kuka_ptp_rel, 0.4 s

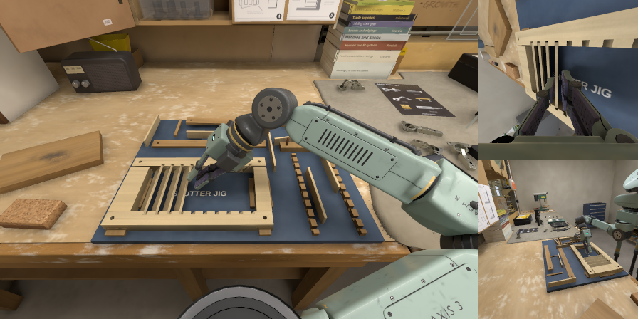R joints 77 96 -70 131 132 -66 -126, 558 101 67, -1 67 -74, 0 -74 -67, 12. Torso joints 600. Base. Head 0 44. Camera 238 0 433, 72 0 -69, 0 -100 0

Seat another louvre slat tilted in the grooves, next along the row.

PTP_REL {A1 -1.91, A2 8.40, A3 -1.77, A4 -11.45, A5 -2.32, A6 -12.11, A7 -5.91}
GRIP(14.0)
